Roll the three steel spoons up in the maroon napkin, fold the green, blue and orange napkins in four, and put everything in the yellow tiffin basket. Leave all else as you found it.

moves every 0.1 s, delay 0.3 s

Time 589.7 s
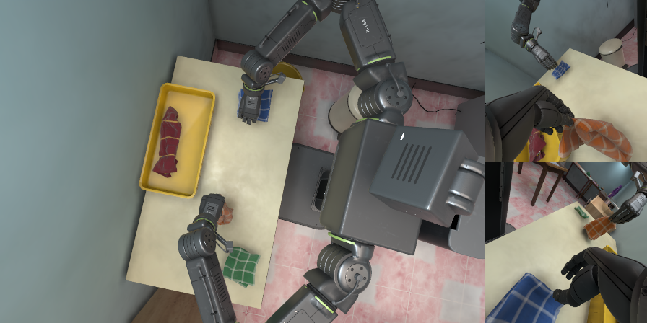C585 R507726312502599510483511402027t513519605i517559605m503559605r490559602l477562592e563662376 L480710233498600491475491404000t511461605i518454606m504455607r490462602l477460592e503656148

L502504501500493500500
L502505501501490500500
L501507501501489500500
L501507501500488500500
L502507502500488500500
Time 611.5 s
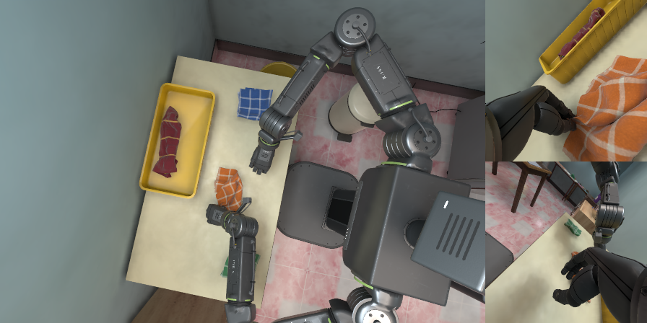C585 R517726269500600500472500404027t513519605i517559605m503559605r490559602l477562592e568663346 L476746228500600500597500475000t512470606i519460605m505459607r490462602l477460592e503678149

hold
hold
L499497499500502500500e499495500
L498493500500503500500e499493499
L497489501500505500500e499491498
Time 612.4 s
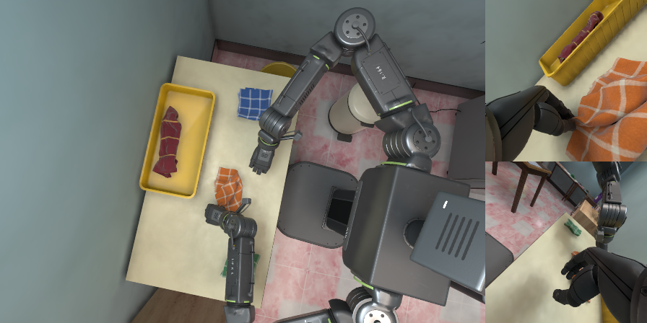C585 R516726269500600500472500404027t513519605i517559605m503559605r490559602l477562592e568663346 L475744228500600500596499471000t512469606i518459605m503460606r490462602l477460592e503677149

hold
hold
hold
R499500495t500503500i500497500m500498500r500498500l500497500 L500498500500503501500
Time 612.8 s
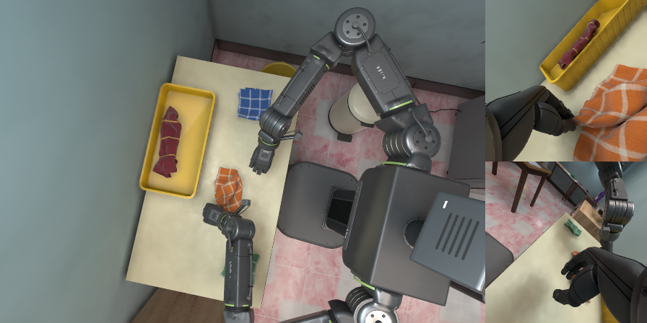C585 R516726269500600500472500404027t513519605i517559605m503559605r490559602l477562592e568663346 L474740229500600500594499466000t512469606i518459605m503460606r490462602l477460592e503674148

R497499489t500505499m500499500 L499496501500507501500
R494499481t500502500m500498500 L497493503501513500500
R492499476 L496492504501517500500
R490500473 L495491505501519500500
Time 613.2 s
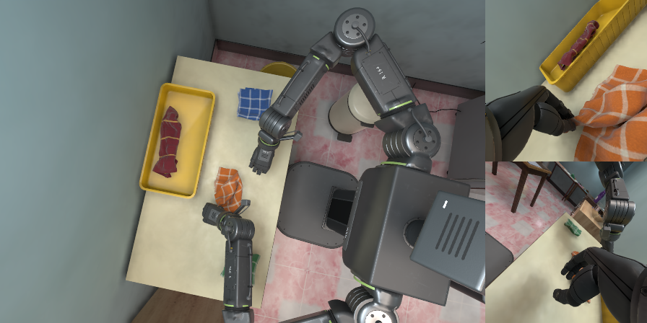C585 R516726268500600500472500404025t513521605i517558605m503558605r490558602l477560592e567663345 L474739229500600499594500465000t512469606i518459605m503460606r490462602l477460592e503673148

R489501473 L495491505500519500500
R489501473e475498483 L495491505500520500500
R488501473e475497482 L495490506500520500500
R487501473499501501500 L495491506500520500500
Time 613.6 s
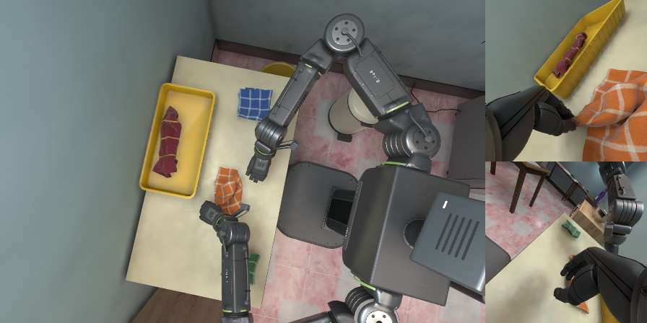C585 R513726261500600501472501404022t513522605i517556605m503557605r490558602l477559592e561663342 L473737230500600500586500448000t512469606i518459605m503460606r490462602l477460592e503671146

R487502473 L496492507500520500500
R487503474 L496493507500520500500
R487502474 L497493507500520500500
R486503474 L496492507501520500500
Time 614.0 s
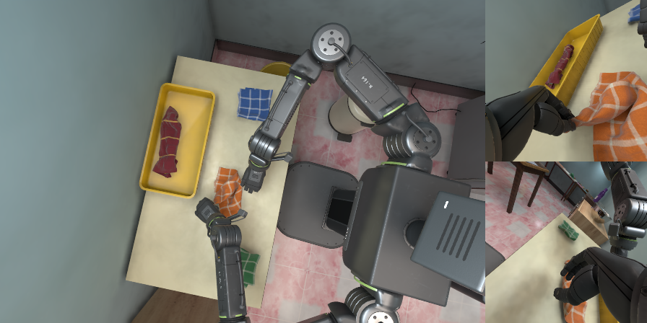C585 R509727252500600500471500404022t513522605i517556605m503557605r490558602l477559592e553662336 L471734232500600499572499431000t512469606i518459605m503460606r490462602l477460592e503668145

R485503475 L496493507501520500500
R485505475 L496493508501520500500
R485505476e480503476 L497493508501520501500e496495510
R485506476 L497494508500520501500
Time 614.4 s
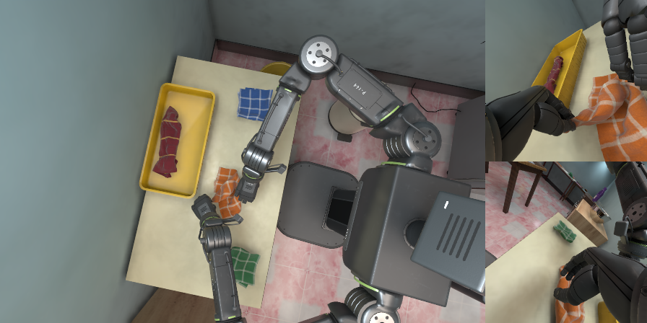C585 R504728244500600500471500404022t513522605i517556605m503557605r490558602l477559592e545663329 L469732234500600500554499416000t512469605i518459605m503460606r490462602l477460592e503665147

R485507477 L497494508500520501500
R484508478 L497494508500520500500
R484509478 L498495507500520500500
R484509478 L498496506500520500500
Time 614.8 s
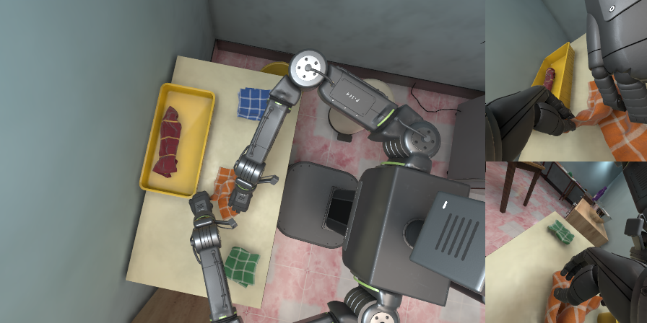C585 R499730236500600500471500404022t513522605i517556605m503557605r490558602l477559592e539665322 L468731237500600500535500406000t511468605i518460605m503460606r490462602l477460592e502663149

R484509479 L499497505500520500500
R485509481 L500498505500518500500t505469484
R487508483 L500498504500516500500
R490506487 L500499503500513500500
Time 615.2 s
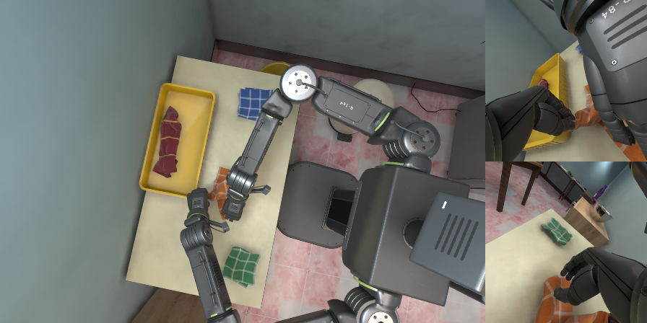C585 R494732229500600500471500404022t513522605i517556605m503557605r490558602l477559592e534668314 L467729239500600500516500401000t511467605i518460605m503460606r490462602l477460592e501666152

R493504490 L500499502500510500500
hold
R499501497
hold
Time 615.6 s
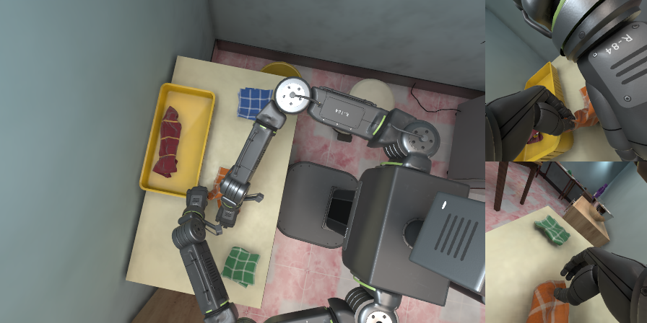C585 R489735223500600500471500404022t513522605i517556605m503557605r490558602l477559592e531671307 L466729240500600500497500400000t511467605i518460605m503460606r490462602l477460592e500669155

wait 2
R500501501
R497504500
R494507500
R492510500
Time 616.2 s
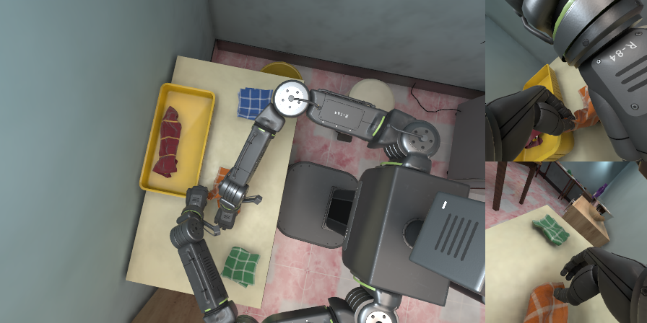C585 R488736222500600500471500404022t513522605i517556605m503557605r490558602l477559592e531672305 L466729240500600500492500400000t511467605i518460605m503460606r490462602l477460592e500670156

R492512500e498507492
R491513499e497509489
R491513499
R492513499
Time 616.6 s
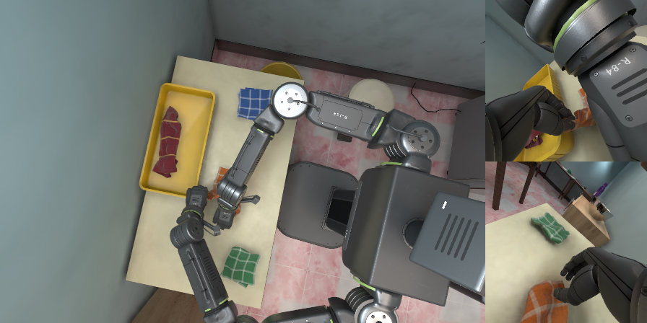C585 R486738222500600500471500404022t513522605i517556605m503557605r490558602l477559592e530674304 L466729240500600500492500400000t511467605i518460605m503460606r490462602l477460592e500670156

R494512500
R496511500
R499509501
R500507500
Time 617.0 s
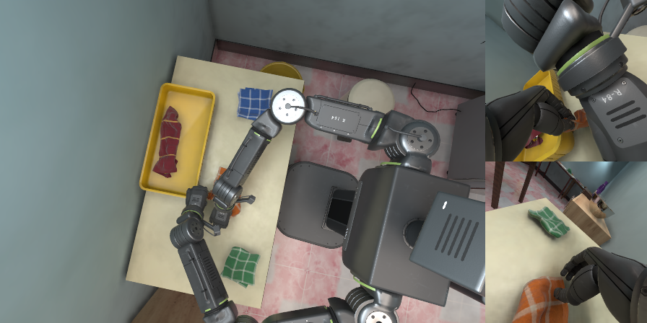C585 R483742221500600500471500404022t513522605i517556605m503557605r490558602l477559592e530676301 L466729240500600500492500400000t511467605i518460605m503460606r490462602l477460592e500670156

R501504501
hold
Rt499500500
hold
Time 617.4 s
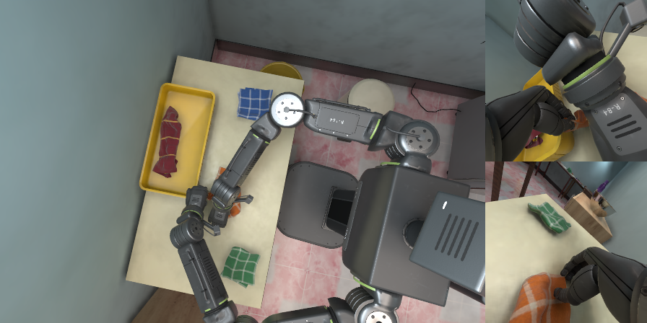C585 R482746221500600500471500404022t513522605i517556605m503557605r490558602l477559592e530679300 L466729240500600500492500400000t511467605i518460605m503460606r490462602l477460592e500670156

hold
Rt499505500i500495500m500495500r500494500l500495500
hold
Ri500494500m500495500r500494500l500495500
R501502500t500505500i500494500m500495500r500494500l501495500
Rt500505500i500494500m500495500r500494500l500495500
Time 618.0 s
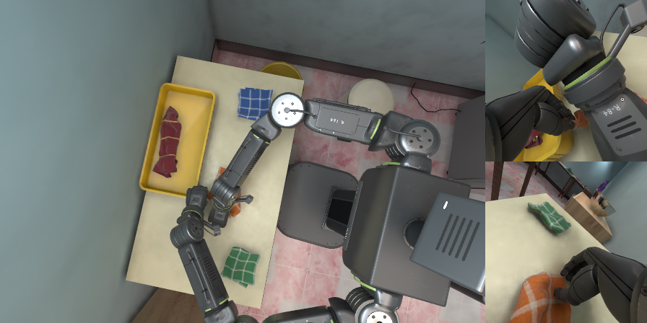C585 R482746221500600500471500404021t513522605i517556605m503556605r490556602l476558592e530679300 L466729240500600500492500400000t511467605i518460605m503460606r490462602l477460592e500670156

Rt500505500i500494500m500495500r500494500l500495500
Rt500506500i500494500m500495500r500494499l500495500
Rt500506500i500494499m500495500r500494499l500495500
Rt500506500i500493498m500495500r500495500l500495500
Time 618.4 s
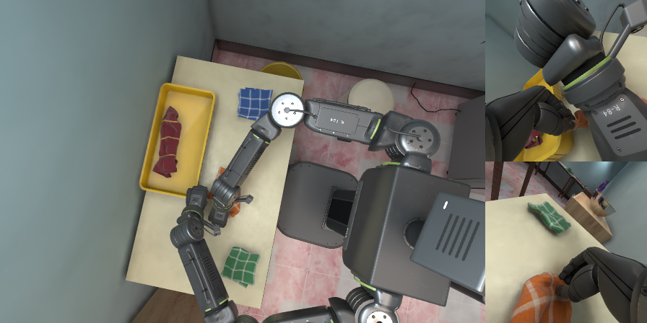C585 R481746221500600500471500404008t512527605i517548606m503549605r490548603l477551592e530679300 L466729240500600500492500400000t511467605i518460605m503460606r490462602l477460592e500670156

Rm500494500r500496500l500495500
Rt501505498i500498499m500498499l501495500
Rt502517494i499491497m500495497
Rt503528488i498485494m501493496
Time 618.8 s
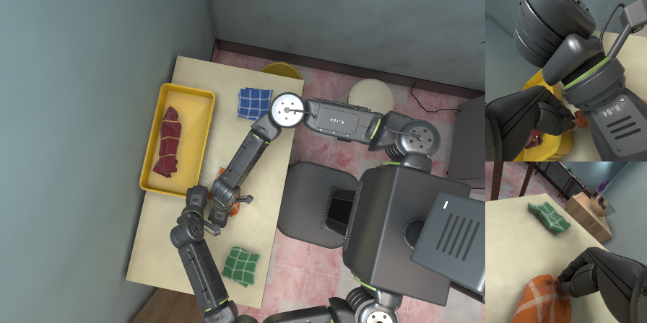C585 R481746221500600500471500404000t512531606i518543606m503544606r490541602l476544592e530679300 L466729240500600500492500400000t511467605i518460605m503460606r490462602l477460592e500670156

Rt504535483i498481491m501491495
hold
hold
Rt505535482i498482491m501490495
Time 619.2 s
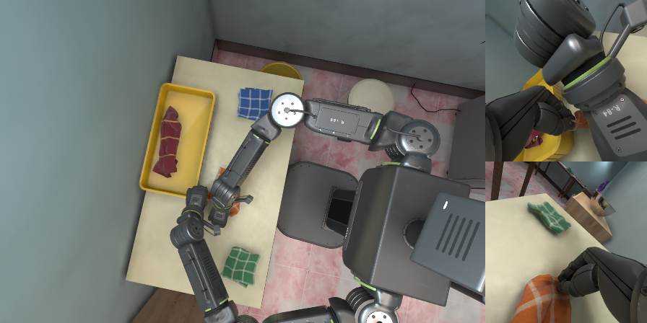C585 R481746221500600500471500404000t512531606i518543606m503542606r490538602l477540592e530679300 L466729240500600500492500400000t511467605i518460605m503460606r490462602l477460592e500670156

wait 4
R502499500
R503496501
R504492501
R504489501
R504488501
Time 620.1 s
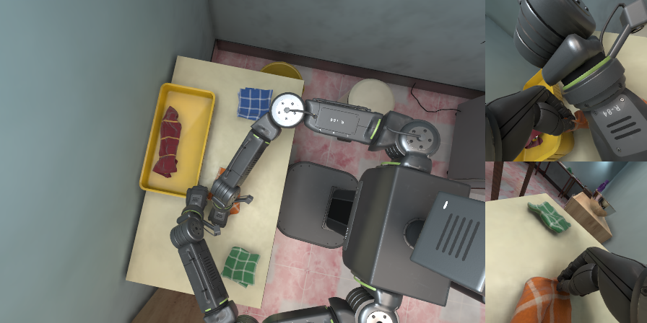C585 R481746221500600500471500404000t512532606i518543606m503541606r490538602l477540592e530679300 L466729240500600500492500400000t511467605i518460605m503460606r490462602l477460592e500670156

R505488501
R504488501
R504489501
R503492501
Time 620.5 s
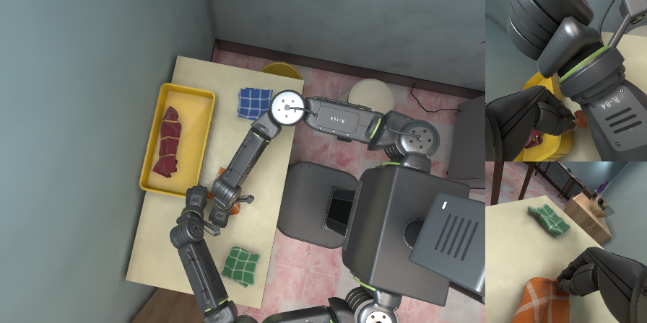C585 R482743221500600500471500404000t512532606i518543606m503541606r490538602l477540592e530677301 L466729240500600500492500400000t511467605i518460605m503460606r490462602l477460592e500670156

hold
hold
hold
R503497501
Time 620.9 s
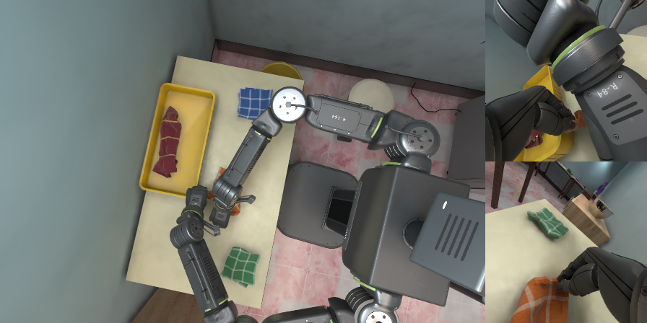C585 R483740222500600500471500404000t512532606i518543606m503541606r490538602l477539592e530675302 L466729240500600500492500400000t511467605i518460605m503460606r490462602l477460592e500670156

R506494501
R509491502
R511489503
R513488503
R513487504e501487507
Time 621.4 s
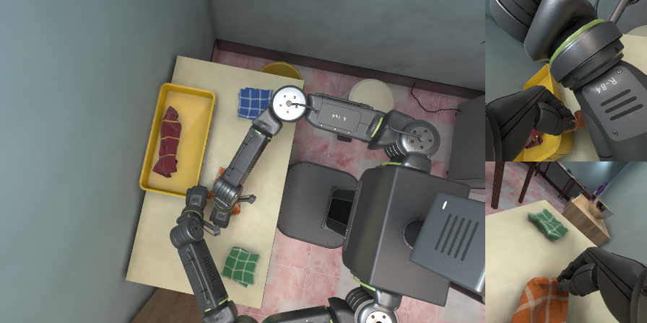C585 R484739222500600500471500404000t512532606i518543606m503541606r490538602l477540592e530675303 L466729240500600500492500400000t511467605i518460605m503460606r490462602l477460592e500670156

R514488504
R514488504
R515489504
R515489505
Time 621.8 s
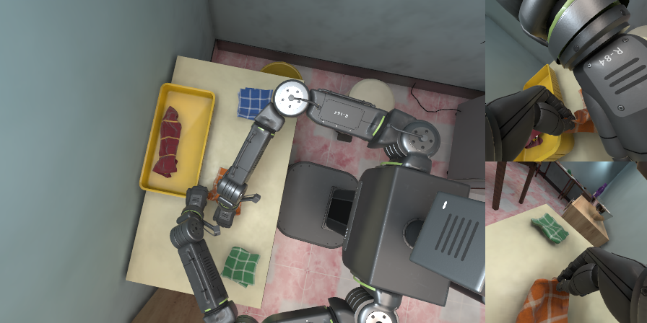C585 R487736223500600500471500404000t512532606i518543606m503541606r490538602l477539592e531671306 L466729240500600500492500400000t511467605i518460605m503460606r490462602l477460592e500670156

R516490506
R515491506
R514492506
R513493505
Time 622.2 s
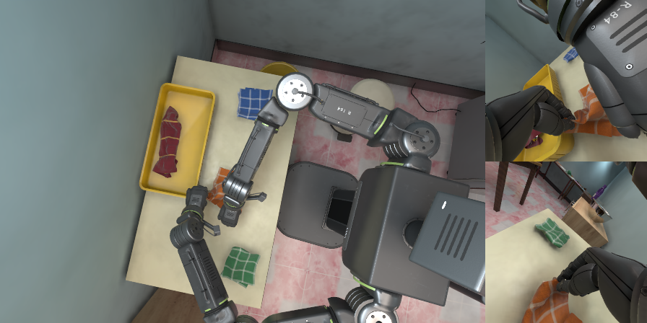C585 R491732224500600500471500404000t512532606i518543606m503541606r490538602l477539592e532667309 L466729240500600500492500400000t511467605i518460605m503460606r490462602l477460592e500670156

R510495504
R508496503
hold
hold
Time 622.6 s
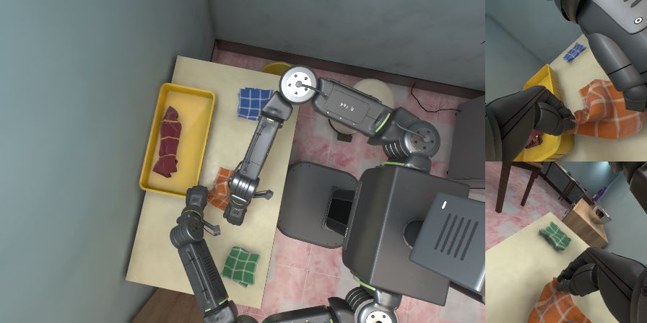C585 R496729226500600500471500404000t512532606i518543606m503541606r490538602l477539592e534665312 L466729240500600500492500400000t511467605i518460605m503460606r490462602l477460592e500670156

hold
hold
R505496500 L502495499500501501500
R508492499 L502491498500502501500
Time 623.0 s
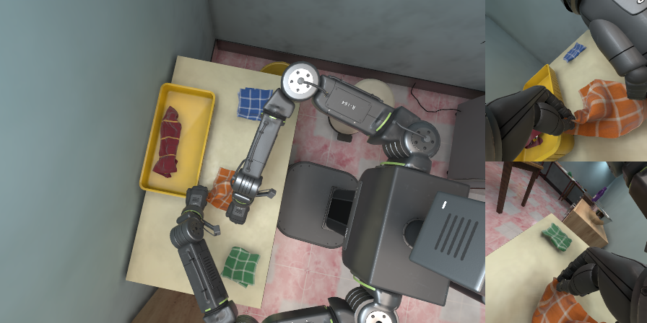C585 R497729227500600500471500404000t512532606i518543606m503541606r490538602l477539592e534664314 L466729240500600500492500400000t511467605i518460605m503460606r490462602l477460592e500670156

R512487498 L502484496500503500500e500492498
R514483496 L502480495500504500500e500490498
R516481496 L502477494500504500500
R516479495 L501476494500504500500
R515479495 L501476493500504500500
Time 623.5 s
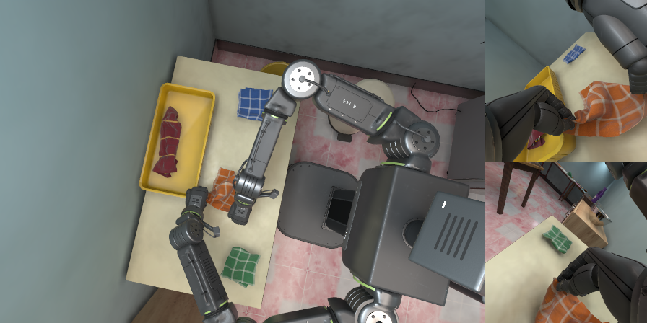C585 R500726226500600500471500404000t512532606i518543606m503541606r490538602l477539592e535663314 L466726240500600500490500401000t511467605i518460605m503460606r490462602l477460592e500669155

R514478494 L501476493500504500500
R513477494 L501476493500503500500
R511477494e501484498 L501476492500503500500
R510476494 L501476492500503500500
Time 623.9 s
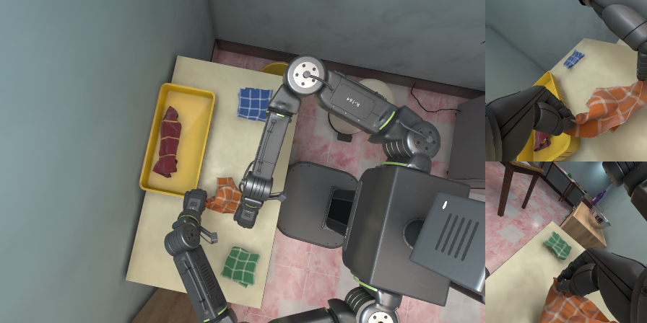C585 R504720225500600500471500404000t512532606i518543606m503541606r490538602l477539592e535658315 L466719237500600500485500401000t511467605i518460605m503460606r490462602l477460592e500666153

R509476493 L501476492500503500500
R508476493 L501476492500503500500
R507476493 L501476492
R506475493 L501477493500502500500e501490498
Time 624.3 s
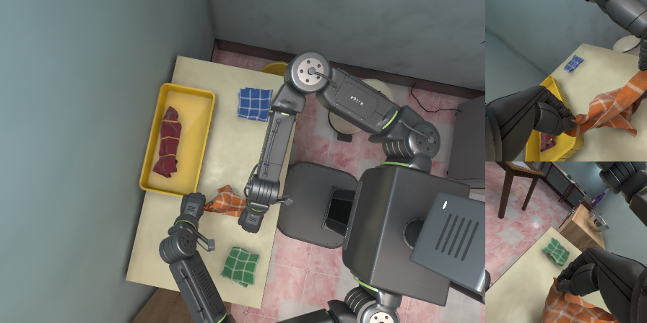C585 R507712223500600500471500404000t512532606i518543606m503541606r490538602l477539592e536653315 L466711235500600500482500402000t511467605i518460605m503460606r490462602l477460592e501663151

R506475493 L500476493500502500500e501488499
R506475493 L500476493
R505475494 L500476493
R504475494 L501476494
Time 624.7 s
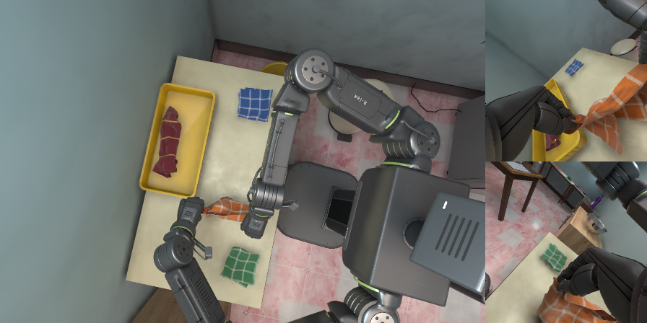C585 R509704220500600500471500404000t512532606i518543606m503541606r490538602l477539592e536649314 L466703232500600500479500402000t511467605i518460605m503460606r490462602l477460592e502660150

R503475493 L501475494
R503475493e501487493 L500475494
R503475493 L500476494
R503477494 L500478495500501500500
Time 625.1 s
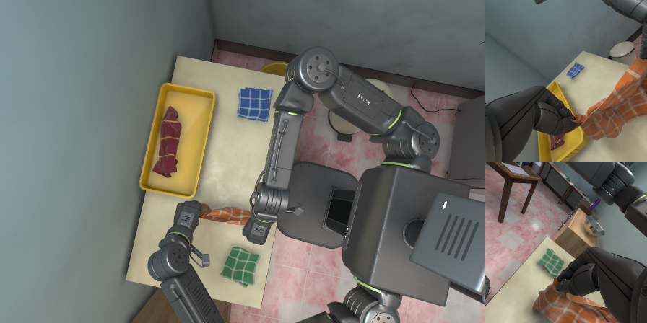C585 R511697218500600500471500404000t512532606i518543606m503541606r490538602l477539592e536645312 L466697230500600500478500402000t511467605i518460605m503460606r490462602l477460592e502657149

R502480495 L501481495
R502484496 L501485497
R502488498 L501488497
R502492498 L501492499
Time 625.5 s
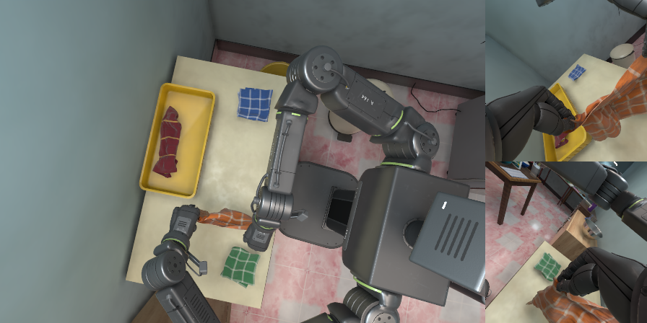C585 R511689216500600500471500404000t512532606i518543606m503541606r490538602l477539592e537640310 L465688228500600500478500402000t511467605i518460605m503460606r490462602l477460592e503654148

hold
hold
hold
R501500501
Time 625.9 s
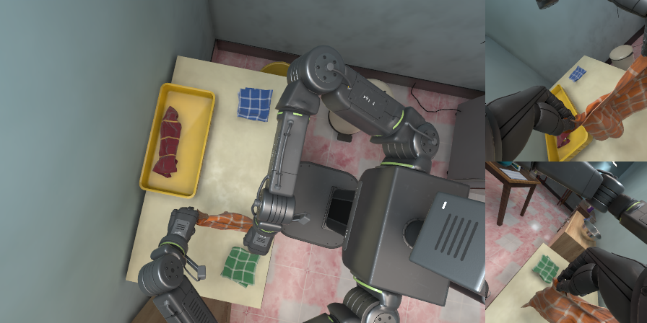C585 R511685215500600500471500404000t512532606i518543606m503541606r490538602l477539592e537639309 L465685227500600500478500403000t511467605i518460605m503460606r490462602l477460592e503652148

hold
hold
hold
hold
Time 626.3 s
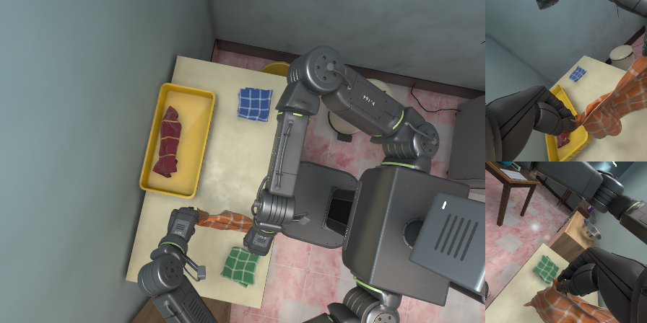C585 R511685215500600500471500404000t512532606i518543606m503541606r490538602l477539592e537638309 L465685227500600500478500403000t511467605i518460605m503460606r490462602l477460592e503652148

hold
hold
hold
hold
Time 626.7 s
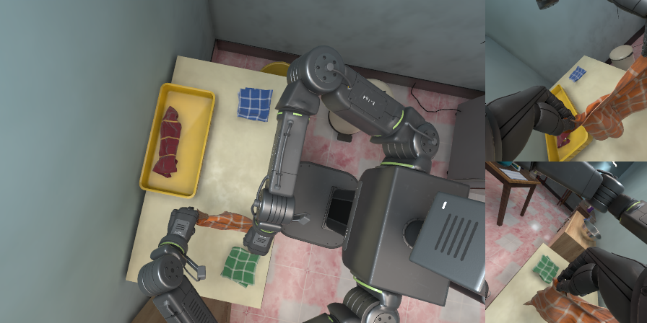C585 R511685215500600500471500404000t512532606i518543606m503541606r490538602l477539592e537639309 L465685227500600500478500403000t511467605i518460605m503460606r490462602l477460592e503652148

hold
hold
hold
hold
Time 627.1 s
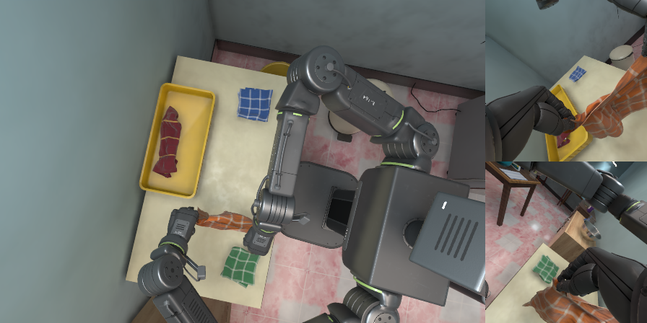C585 R511685215500600500471500404000t512532606i518543606m503541606r490538602l477539592e537639309 L465685227500600500478500403000t511467605i518460605m503460606r490462602l477460592e503652148

hold
hold
hold
hold
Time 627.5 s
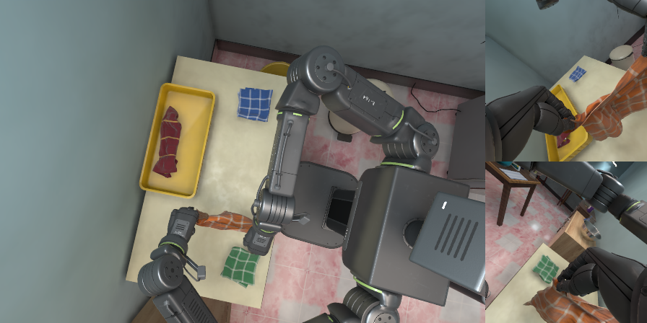C585 R511685215500600500471500404000t512532606i518543606m503541606r490538602l477539592e537639309 L465685227500600500478500403000t511467605i518460605m503460606r490462602l477460592e503652148

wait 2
R503500500 L500500501
R505501500 L500501501
R506502499 L499502501
R506502499 L499502501
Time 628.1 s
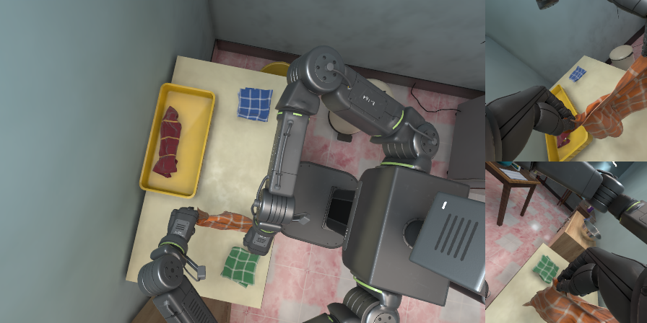C585 R511685215500600500471500404000t512532606i518543606m503541606r490538602l477539592e537639309 L465685227500600500478500403000t511467605i518460605m503460606r490462602l477460592e503652148

R506502499 L499502501e499499503
R506502499 L499501501e499498503
R506501499 L499500501
hold
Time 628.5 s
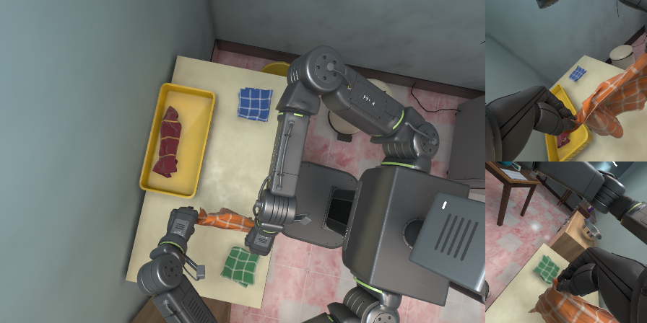C585 R512685215500600500471500404000t512532606i518543606m503541606r490538602l477539592e537638309 L465685227500600500478500403000t511467605i518460605m503460606r490462602l477460592e503653148

hold
hold
hold
hold
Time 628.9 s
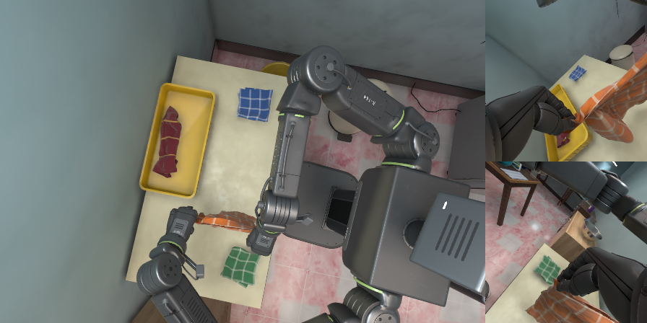C585 R513686214499600500471500404000t512532606i518543606m503541606r490538602l477539592e537638309 L464686227500600500477500403000t511466605i518460605m503460606r490462602l477460592e503652148

hold
hold
hold
hold
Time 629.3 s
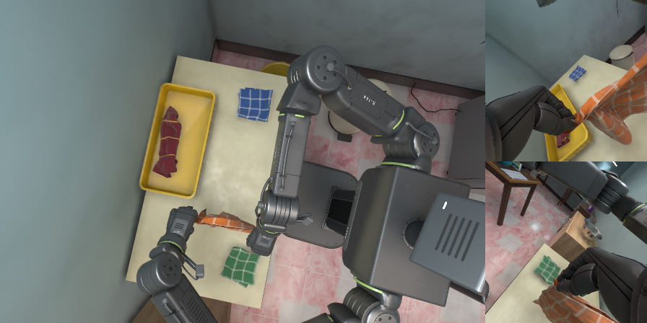C585 R513686214499600500471500404000t512532606i518543606m503541606r490539602l477539592e537638309 L464686227500600500477500403000t511466605i518460605m503460606r490462602l477460592e503652148

hold
hold
hold
hold
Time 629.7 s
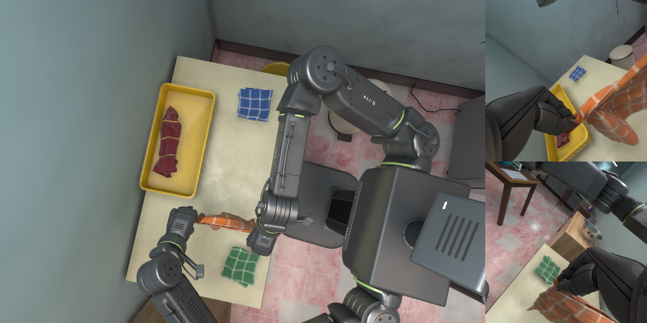C585 R513686214499600500471500404000t512532606i518543606m503541606r490539602l477539592e537638309 L464686227500600500477500403000t511466605i518460605m503460606r490462602l477460592e503652148

hold
hold
hold
hold
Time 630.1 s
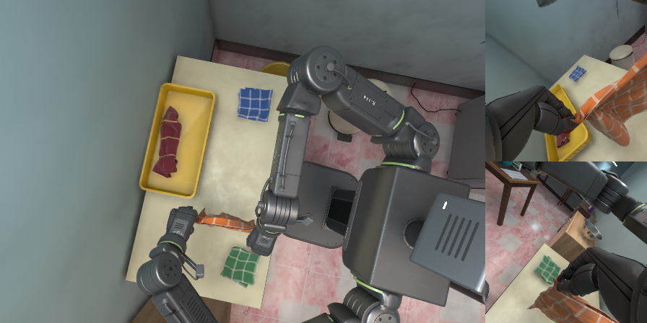C585 R513686214499600500471500404000t512532606i518543606m503541606r490539602l477539592e537638309 L464686227500600500477500403000t511466605i518460605m503460606r490462602l477460592e503652149

hold
hold
hold
hold
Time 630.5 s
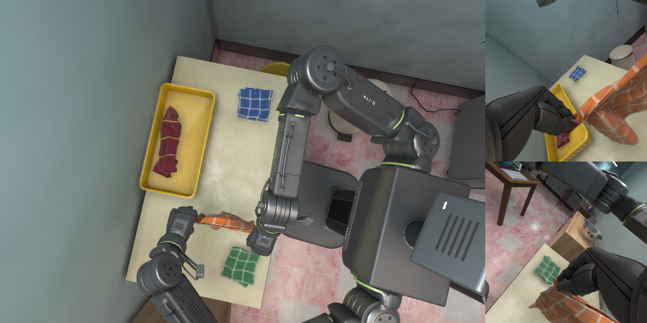C585 R513686214499600500471500404000t512532606i518543606m503541606r490539602l477539592e537638309 L464686227500600500477500403000t511466605i518460605m503460606r490462602l477460592e503652149

hold
hold
hold
hold
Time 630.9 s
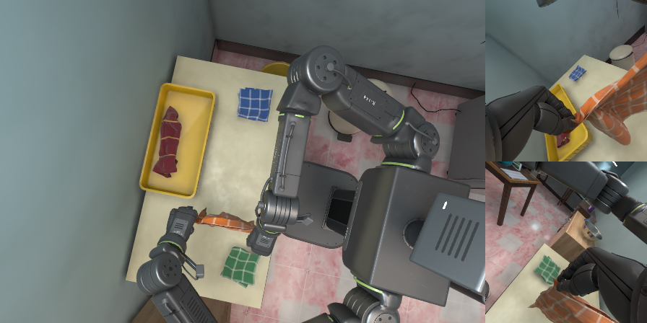C585 R513686214499600500471500404000t512532606i518543606m503541606r490539602l477539592e537638309 L464686227500600500477500403000t511466605i518460605m503460606r490462602l477460592e503652149

hold
hold
hold
hold
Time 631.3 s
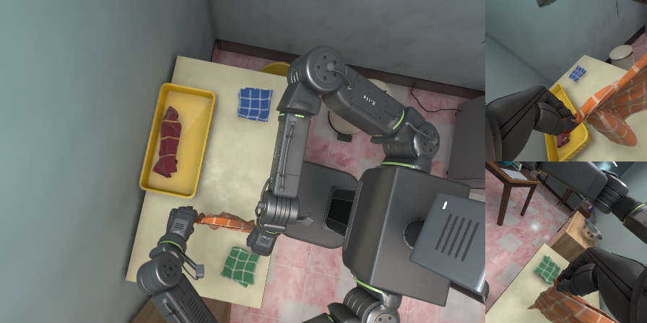C585 R513686214499600500471500404000t512532606i518543606m503541606r490539602l477539592e537638309 L464686227500600500477500403000t511466605i518460605m503460606r490462602l477460592e503652149

hold
hold
hold
hold
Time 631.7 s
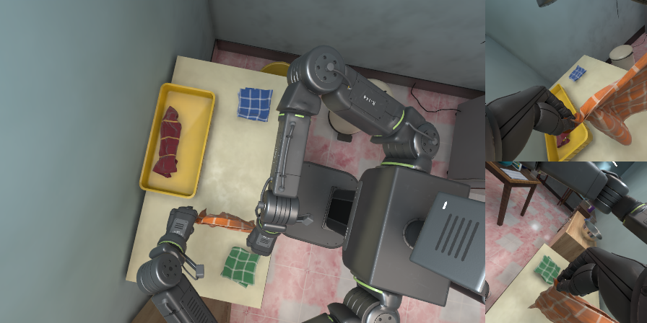C585 R513686214499600500471500404000t512532606i518543606m503541606r490539602l477539592e537638309 L464686227500600500477500403000t511466605i518460605m503460606r490462602l477460592e503652149

hold
R502504500 L500504500
R501508500 L501508500
R500515500 L501515500
